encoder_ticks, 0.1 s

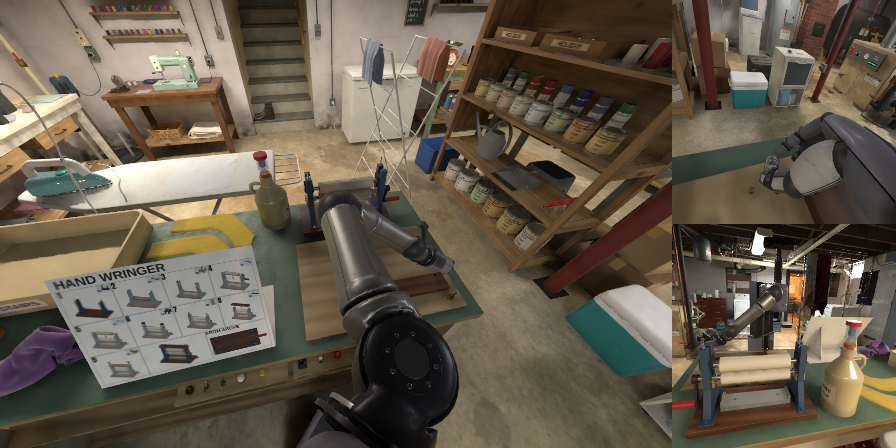R joints 93 38 -51 98 -3 -4 149, 47 -635 41, 1 -58 -82, -100 -2 0, 12, tips 12 21 105, 13 56 106, 5 37 62, -8 34 55. Torso joints 828. Base. Head -56 46. Camera 96 -70 682, 39 -58 -72, -83 -56 0
3107,2476,1473,3161,2017,2002,3747,12,12,21,105,13,56,106,5,37,62,-8,34,55,828,0,0,2048,1413,2567

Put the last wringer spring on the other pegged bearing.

3100,2479,1477,3154,2019,2002,3747,5,12,26,105,13,49,106,5,37,63,-8,33,55,828,0,0,2048,1414,2567
